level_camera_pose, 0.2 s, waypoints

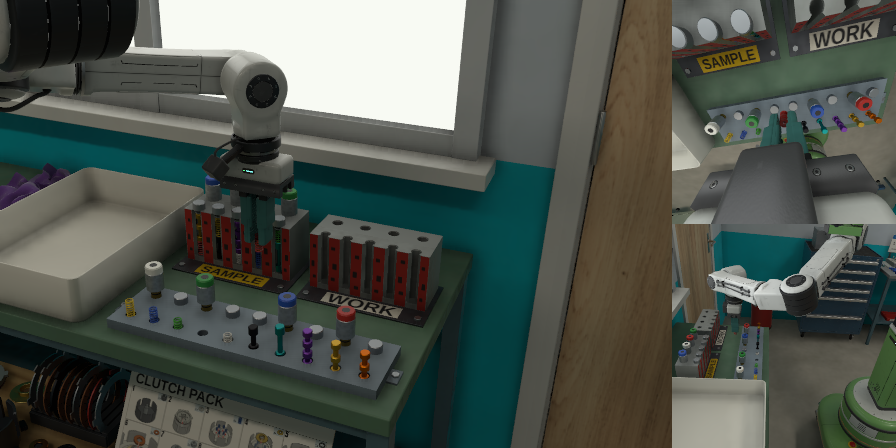R -105 489 972, 0 100 -1, 93 0 -37, 12. Base. Camera 1434, 1 44 90, 100 -2 0
R474622493500600499593500463012 B500500500

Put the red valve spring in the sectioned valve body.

R484621503500600500593500463010
